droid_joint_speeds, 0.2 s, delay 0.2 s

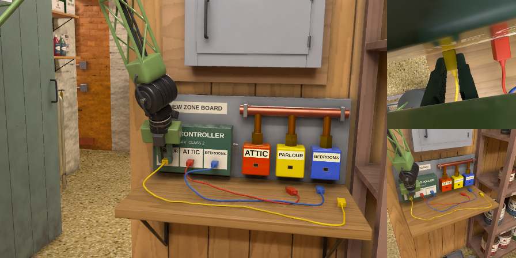R joints -16 35 122 71 20 -119, 730 278 57, 16 39 -91, 93 -37 0, 19. Torso joints 616. Base. Camera 594 -896 365, 18 97 -17, 98 -18 1

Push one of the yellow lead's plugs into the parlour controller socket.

[0.00, 0.00, 0.01, 0.01, -0.02, 0.00, 0.69, 0.000, -0.001, 0.000, 0.00]
